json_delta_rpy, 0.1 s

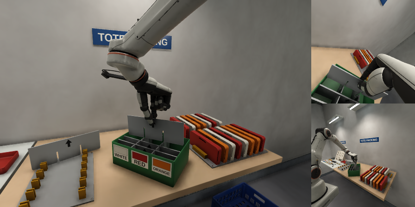R 680 -1 179, -1 -13 -99, 28 -95 12, 0, tips 22 55 176, 24 74 178, 9 64 89, -14 61 79, -31 59 72. Base. Camera 220 375 395, 74 -63 -24, -64 -77 2

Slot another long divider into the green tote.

{"arm": {"position": {"x": -1.2, "y": -0.5, "z": -1.5}, "rotation": {"roll": 0.3, "pitch": -0.7, "yaw": 0.0}}}
